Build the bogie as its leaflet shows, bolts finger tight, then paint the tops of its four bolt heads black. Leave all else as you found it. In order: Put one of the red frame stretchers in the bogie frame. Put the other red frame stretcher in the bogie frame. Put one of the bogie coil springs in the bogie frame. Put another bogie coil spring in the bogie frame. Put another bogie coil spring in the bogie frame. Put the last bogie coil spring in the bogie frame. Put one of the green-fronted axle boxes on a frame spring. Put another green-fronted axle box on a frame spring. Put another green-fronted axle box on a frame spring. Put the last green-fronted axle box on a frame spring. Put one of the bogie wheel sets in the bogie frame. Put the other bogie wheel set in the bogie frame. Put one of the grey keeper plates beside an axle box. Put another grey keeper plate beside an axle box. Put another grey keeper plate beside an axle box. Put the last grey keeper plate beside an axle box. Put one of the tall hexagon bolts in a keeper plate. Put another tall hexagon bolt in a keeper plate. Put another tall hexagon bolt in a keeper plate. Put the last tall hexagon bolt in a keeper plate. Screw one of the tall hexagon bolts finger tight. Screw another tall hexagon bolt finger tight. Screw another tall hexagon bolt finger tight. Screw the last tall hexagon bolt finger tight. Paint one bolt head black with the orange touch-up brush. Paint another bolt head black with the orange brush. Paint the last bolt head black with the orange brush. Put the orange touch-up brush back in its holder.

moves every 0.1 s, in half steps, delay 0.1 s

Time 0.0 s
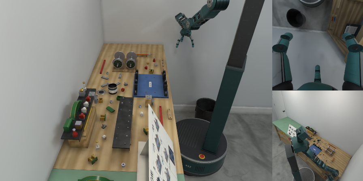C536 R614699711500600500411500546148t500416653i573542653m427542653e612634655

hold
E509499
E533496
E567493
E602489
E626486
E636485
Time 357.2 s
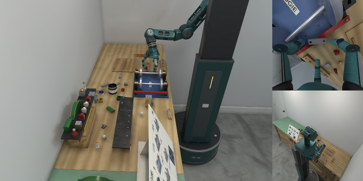C536 R532697599500600500459500591083t500450652i544525653m457525652e591637624

hold
hold
hold
R498508500502498502500
R498518502
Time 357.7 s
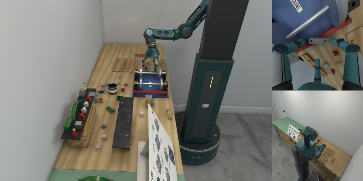C536 R532697599500600500458500591084t500450652i544525653m457525652e590637624

R498524502
R498524500
R500518500
R500514500
hold
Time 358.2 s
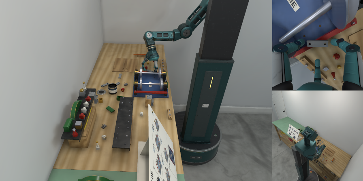C536 R532703600500600501457499590084t500450652i544525653m457525652e589637623

hold
hold
Rt500505500i495497500m505497500
Rt500511494i490494493m510494493
Rt500512491i490494491m510494491
Rt500507496i496498499m503498500
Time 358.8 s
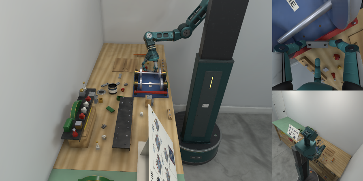C536 R532703600500600501457499590064t500459647i536521647m466520646e589637623

Rt500503502i495497501m503498502
Rt500504503i491495501m505497502
hold
Rt500506498i492495497m505497498
hold
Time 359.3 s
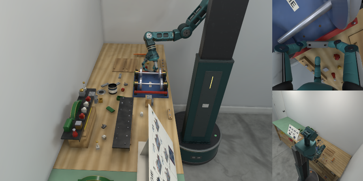C536 R532703600500600500457499590059t500459649i535520649m471517648e589636623

hold
R500492500m500500499
R500484500
R500480500
R502476500
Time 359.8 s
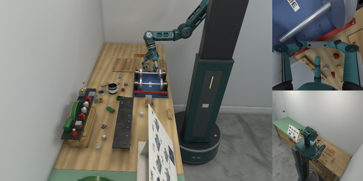C536 R532701600500600501457499590058t500459649i535520648m473516646e590637623

R502458502
R507440507500506500500
R526440533500530500500
R550454561500556500500
R566466577500574500500
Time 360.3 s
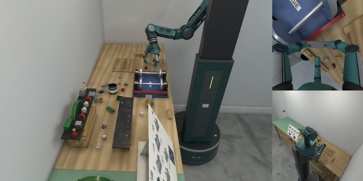C536 R535689604499600501469499595058t500459649i535520648m473516646e593639625

R568472580500578500500
R568476580500580500500
R564478579500580500500
R561478575500580500500
R559478573500580500500
